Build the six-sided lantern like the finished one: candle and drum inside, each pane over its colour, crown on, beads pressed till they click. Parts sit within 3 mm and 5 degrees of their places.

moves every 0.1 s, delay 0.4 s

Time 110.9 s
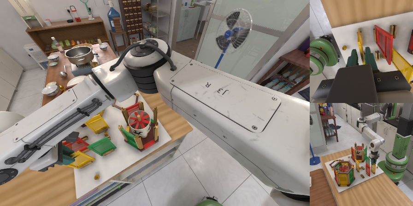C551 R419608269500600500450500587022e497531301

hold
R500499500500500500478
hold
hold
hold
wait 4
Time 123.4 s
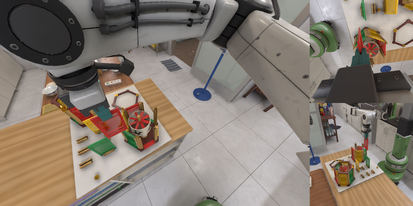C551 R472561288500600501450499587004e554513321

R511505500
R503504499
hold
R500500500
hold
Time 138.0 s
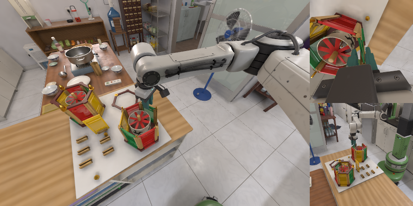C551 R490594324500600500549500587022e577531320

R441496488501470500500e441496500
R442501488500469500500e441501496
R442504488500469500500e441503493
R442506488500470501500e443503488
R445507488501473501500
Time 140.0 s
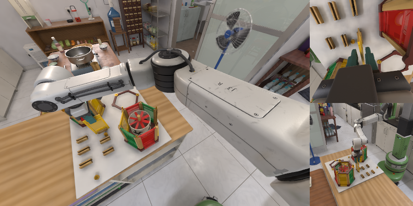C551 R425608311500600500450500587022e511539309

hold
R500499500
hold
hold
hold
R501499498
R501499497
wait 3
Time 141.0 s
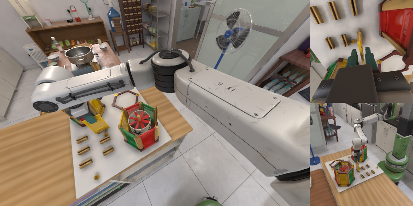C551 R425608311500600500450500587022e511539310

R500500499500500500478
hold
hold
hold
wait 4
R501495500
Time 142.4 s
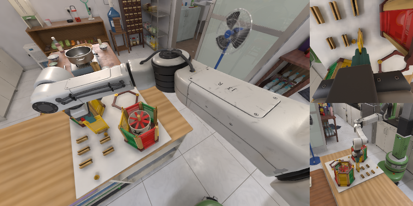C551 R425608310500600500450500587004e511539310

R501442500e499469499
R500446500e500470498
R508454499500498500500e505473501
R522461499500495500500
R538471499499488500500
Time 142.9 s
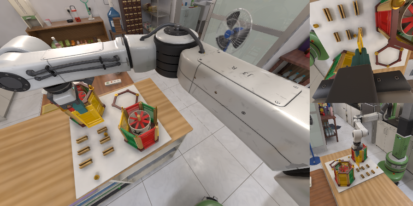C551 R425581310500600500450500587004e512522311

R549477499499480500500
R557485498500475499500e552493517
R560490497500473499500e556497515
R561493497499472499500e557502512
R561496498499471499500e557496507
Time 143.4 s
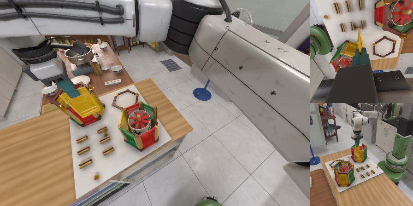C551 R436560310499600500439499580004e525513316

R561498497500471499500e561489502
R561500497500472500500e561496499
R559502497499474500500e558507497
R556504497499477499500e553510494
R549505498500483499500e547509492
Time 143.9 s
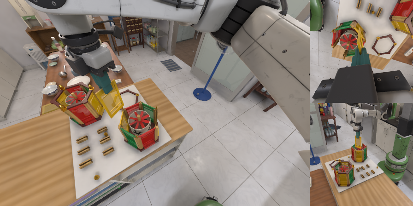C551 R468556308500600500409500541004e556510321

R539506498500490500500e542497489
R526506499500495500500e530491490
R514507499e515494494
R505506500
hold
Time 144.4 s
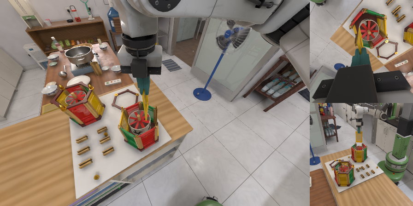C551 R496558307500600501400500503004e583512317

hold
hold
R500508500
R500516501
R500517501
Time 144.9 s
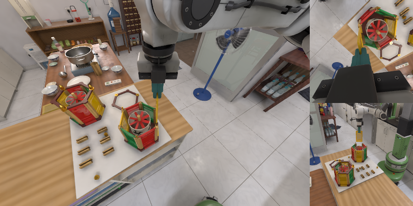C551 R502560307500600501400500500004e587511315

R500513500
R500510500500500500500
R500508500
R500504500
hold
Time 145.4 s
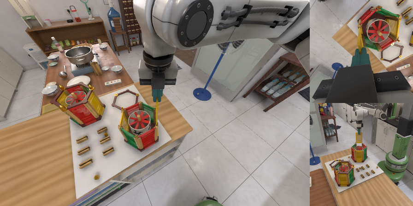C551 R502567307500600501400500500004e587516316

hold
R500509499
R500520499
R500534500e501520501
R501544500e501526501
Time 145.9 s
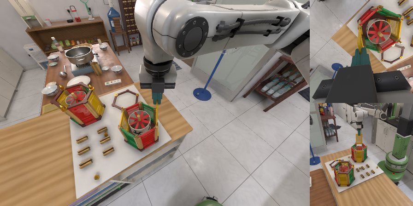C551 R502569307500600500400500500004e587517316

R501549500
R500548500
R500539500
R500528499
R500518500
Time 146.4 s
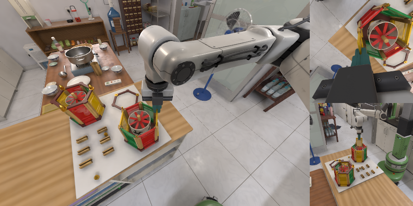C551 R502588307500600500400500500004e588529316

R500510500
R501504500
hold
R500500500
hold
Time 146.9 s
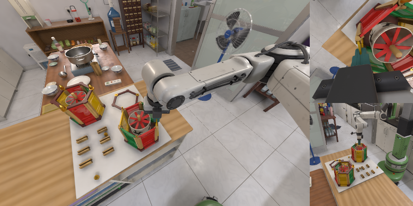C551 R502601307500600500400500500004e587538316

R500500500500500500528
hold
hold
hold
hold
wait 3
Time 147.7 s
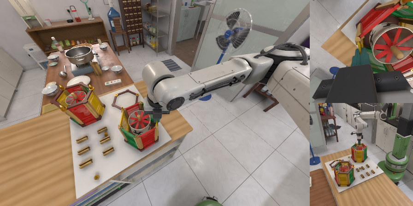C551 R502602307500600500400500500012e588539316

R500498500
R500490500
R500480500e499484502
R496468504500502500500e495475504
R489460510500506500500
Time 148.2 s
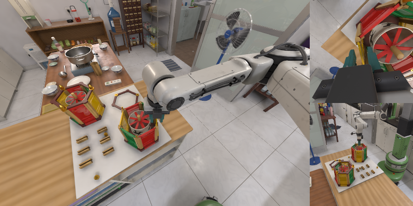C551 R502602307500600500400500500032e588539316

R478465522499512500500
R467478534499519500500
R460495541500524500500
R458508543500526500500e457503508
R459518542500527500500e457508506
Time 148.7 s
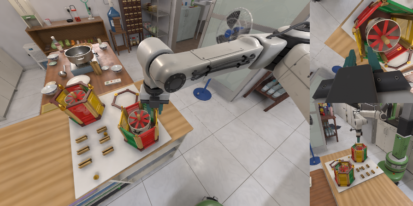C551 R497585312500600500400500509032e583527318

R460525541501528500500e458513503
R463532539501528500500e457518501
R465537537501527500500e458522498
R469543533501526500500e459524496
R473544528501524500500
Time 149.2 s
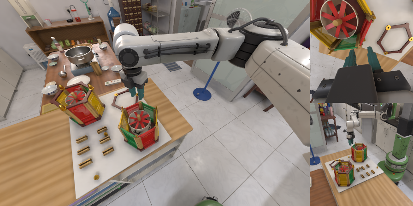C551 R476591334500600499415501553032e561531322

R481544520501518501500
R488539513502511501500
R495529507501505500500
R498519502
R500509500501500500500
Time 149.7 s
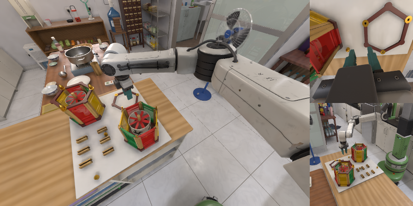C551 R461609349500600499444501583032e543539320

R501503500
hold
hold
R500506500
R499514499e496505498
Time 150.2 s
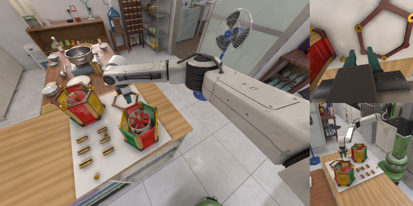C551 R459620351500600500450500587032e537547318

R498525498e494510496
R499531498e493515494
R500530499e494516494
R499524500e495512494
R500516500
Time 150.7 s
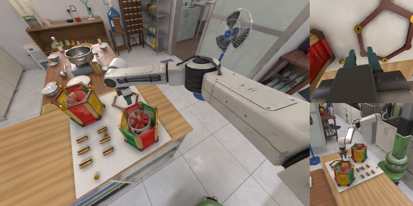C551 R459626351500600500450500587032e536549317

R500509500
R500504500
hold
hold
hold
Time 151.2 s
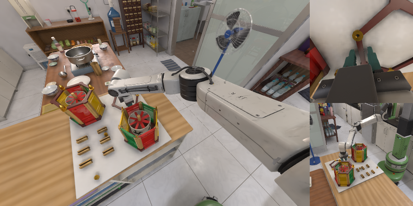C551 R458637351500600500450500587032e533555315

R500499500500500500468
hold
hold
hold
hold
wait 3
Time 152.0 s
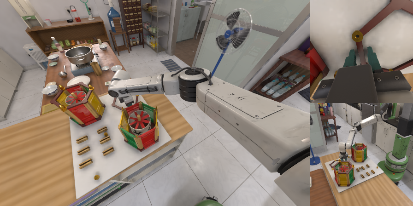C551 R458638351500600500450500587024e533556314

R500495500
R500487500
R500472500
R501456500
R501445500e511470510
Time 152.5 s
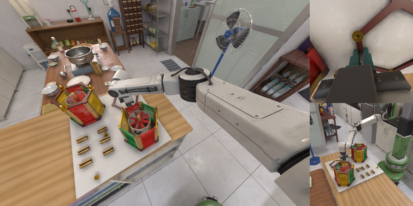C551 R458638351500600500450500587013e533555314

R500440500e509467509
R501443498e509469507
R502450495e507472506
R508457486
R516464471
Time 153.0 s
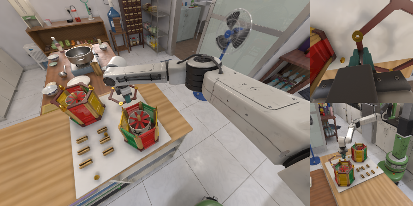C551 R458618351500600500450500587013e537547318

R523470458
R526478451e537491503
R528484448e535492501
R529488446e533494500
R529491446e528497499
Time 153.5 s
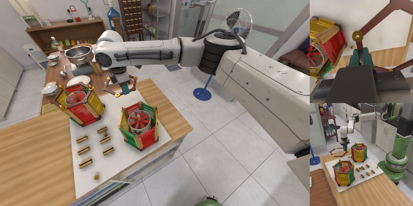C551 R464592340500600501450499587013e549533322

R530495445e526499499
R529494447e522498498
R528498448e519499498
R524499455
R519503463
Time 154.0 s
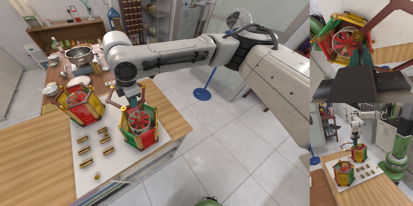C551 R479586312500600501450499587013e565530322

R513504475
R507506486
R502506494
hold
hold
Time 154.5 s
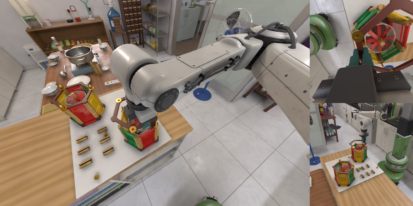C551 R491586291500600501450499587013e572530321

hold
R500501501
R501503501
R501504501
R501504502
R501504502
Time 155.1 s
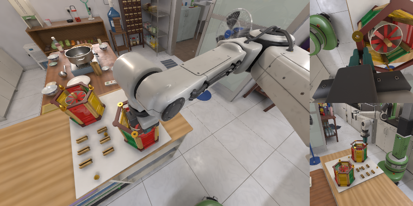C551 R492588290500600500450500587013e572531321

R501505501
R500505500
R500505500
R500505500
R500505500
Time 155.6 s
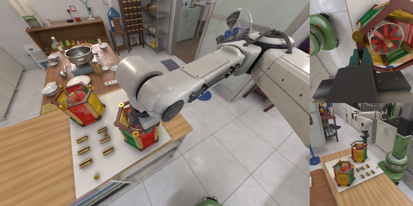C551 R492590291500600500450500586013e573533320

R500505500
R500505500
R500505500
R500505500
R500505500
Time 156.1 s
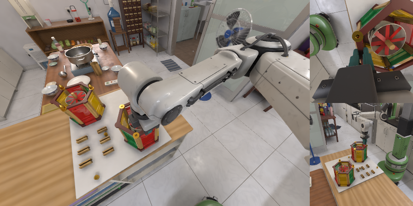C551 R492593291500600500450500587013e573535320

R500505500
R500503500
hold
hold
R500500500500501500517
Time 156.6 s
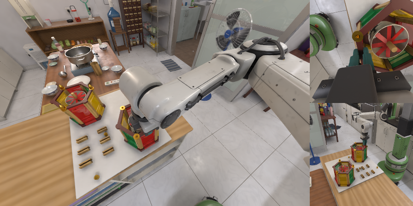C551 R492596291500600500450500587013e573537320

hold
hold
R500500500500500500500
hold
R500500500
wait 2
R500495500
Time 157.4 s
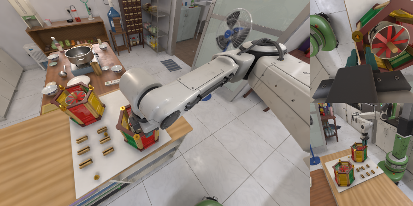C551 R492597291500600500450500587030e573537320

R500486499
R493479495
R481478488e474485505
R467485480e458488506
R455497472e440496503
R449508467e434505499
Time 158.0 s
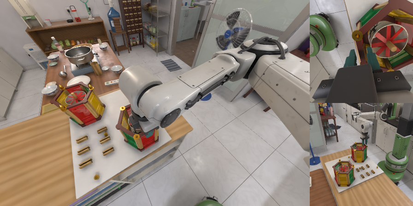C551 R492593291500600500450500587030e572535320

R447514467e433510493
R448518468e437514488
R449522468e441515484
R451525469e445517480
R452528470e449518477
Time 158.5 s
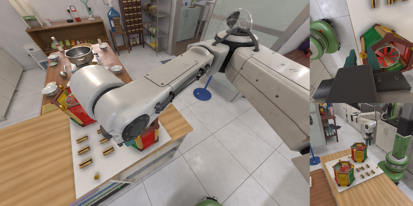C551 R474590279500600500450500587030e549532322

R456529473e455516476
R465529478
R477529486
R489531494
R497528499
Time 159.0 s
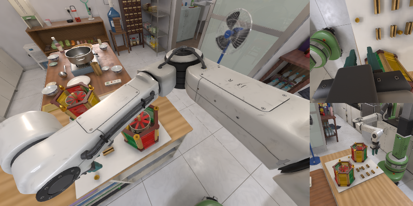C551 R444603261501600500450501587030e512542310

R500522500
R500513500500500501500
hold
hold
hold
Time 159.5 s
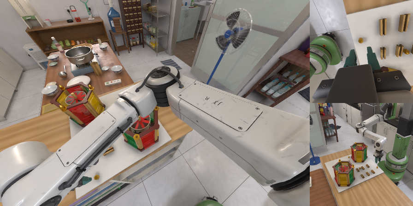C551 R436618256501600500450500587030e506551304

R501511500
R502523499e500509497
R502532499
R501533499
R500527499
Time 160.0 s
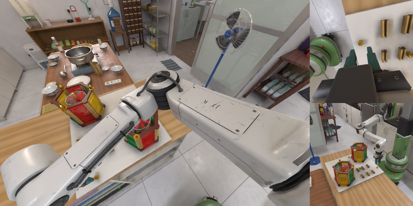C551 R436621256500600500450500587030e507553304

R500516500
R500507501
hold
hold
hold
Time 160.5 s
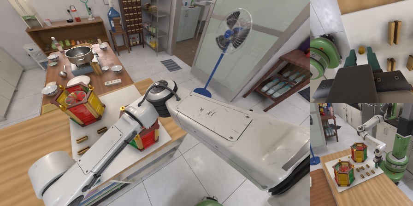C551 R436636256500600500450500587030e507560301

R500499500500500500470
hold
hold
hold
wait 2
R501495499
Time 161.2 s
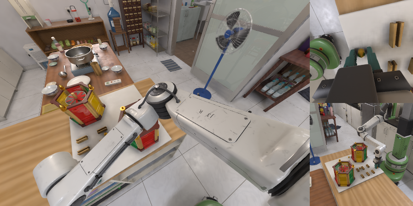C551 R436637256500600500450500587022e507560301

R501486499
R502473501e501484507
R505460504e504476512
R514452509e512473517
R526451516e524474522
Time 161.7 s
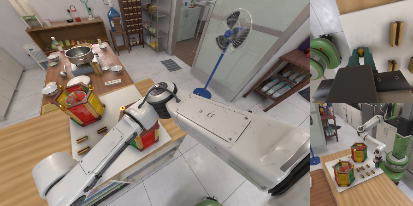C551 R436634256500600500450500587017e507559302

R534454521e534475525
R539459524e539475524
R543463526
R545465528
R545467528
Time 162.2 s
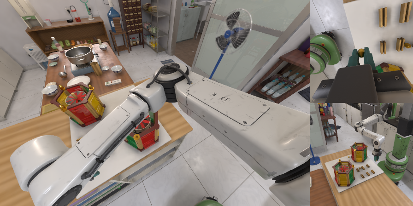C551 R444614261499600500450500587017e513549309

R546470528
R543474526e553481509
R538480523e548484505
R529487518e538490502
R519494512e523494500
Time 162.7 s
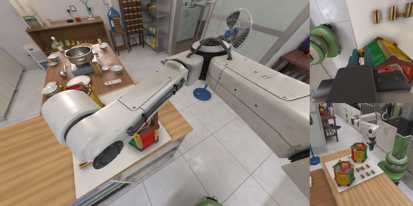C551 R469593276499600500450499587017e543535321

R510499507
hold
hold
hold
hold
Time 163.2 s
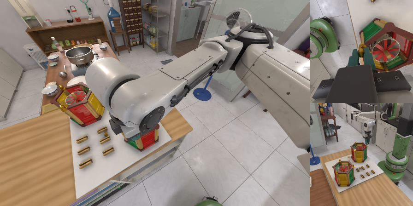C551 R483587284500600500450500587017e560529322

hold
R500505501
R499510502
R499511501
R499508500
R500505500
hold
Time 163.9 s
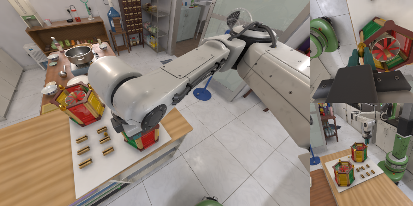C551 R483587285500600500450500587017e561530322

hold
hold
R500504500
R500508500
R500510500
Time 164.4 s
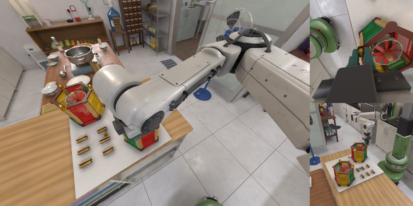C551 R482591285500600500450500587017e561533322

R501509500
R501509500
R501508500
R501503500
R501498500
R501497500
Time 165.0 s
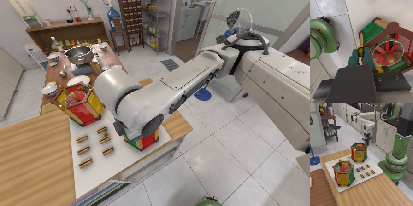C551 R482593285499600500450500587017e561534322

R500497500
hold
hold
hold
R500500500
